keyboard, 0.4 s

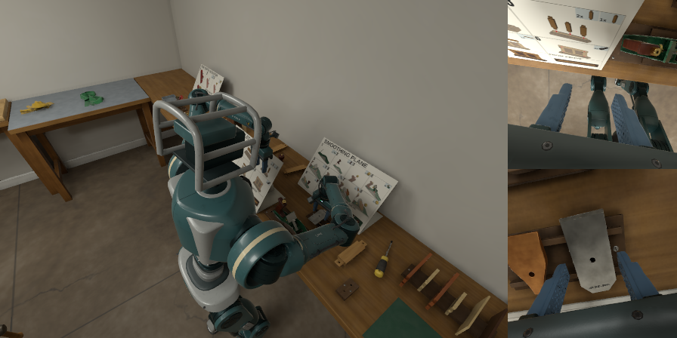R 330 938 774, -1 100 1, -61 -1 79, 60. L 33 705 849, -1 100 1, 49 1 -87, 50. Base. Camera 1826, 0 65 76, 100 0 0

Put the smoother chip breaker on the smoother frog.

R> f10
